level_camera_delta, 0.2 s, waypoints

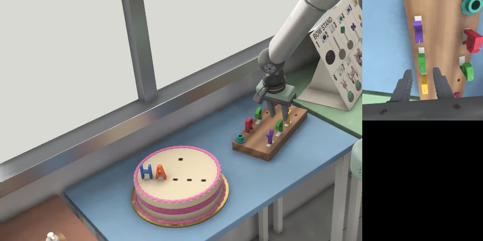R 210 995 1445, 12 98 17, -81 0 58, 34. Camera 1882, -6 56 82, 99 10 0

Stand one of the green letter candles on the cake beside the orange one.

R500512500
